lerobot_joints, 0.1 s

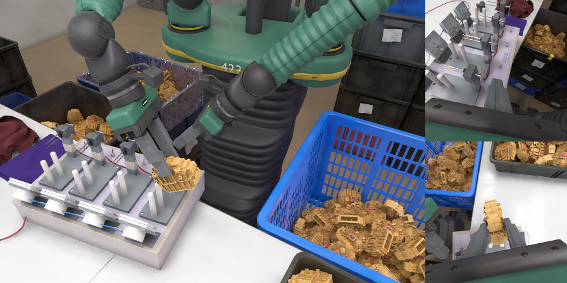R joints -5 44 9 80 23 55 -102, 568 6 251, -2 42 -91, 98 17 6, 34. L joints 36 56 55 130 3 -3 -89, 422 -51 174, 18 -67 -72, -98 -15 -11, 0. Torso joints 679. Camera 962 275 685, -71 -31 -63, -40 92 -1
{"right_j1.pos": -4.7, "right_j2.pos": 43.7, "right_j3.pos": 8.9, "right_j4.pos": 79.8, "right_j5.pos": 22.6, "right_j6.pos": 55.0, "right_j7.pos": -102.3, "right_grip.pos": 31, "left_j1.pos": 35.5, "left_j2.pos": 56.5, "left_j3.pos": 54.6, "left_j4.pos": 129.7, "left_j5.pos": 2.7, "left_j6.pos": -2.8, "left_j7.pos": -89.2, "left_grip.pos": 0, "t1.pos": 679.2}

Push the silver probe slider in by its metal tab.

{"right_j1.pos": -5.4, "right_j2.pos": 43.4, "right_j3.pos": 9.2, "right_j4.pos": 79.2, "right_j5.pos": 18.5, "right_j6.pos": 55.4, "right_j7.pos": -107.7, "right_grip.pos": 22, "left_j1.pos": 33.4, "left_j2.pos": 57.0, "left_j3.pos": 53.9, "left_j4.pos": 128.9, "left_j5.pos": 3.0, "left_j6.pos": -4.0, "left_j7.pos": -88.8, "left_grip.pos": 1, "t1.pos": 679.3}
